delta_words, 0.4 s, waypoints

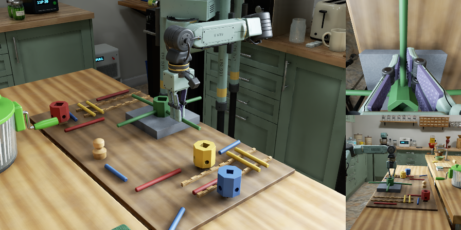R 14 547 1167, 0 100 0, -78 0 -63, 11. Base. Camera 621, 0 43 90, 100 1 0

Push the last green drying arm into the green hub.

R left 6 away 8 tipaway 0 close 4 B500500500
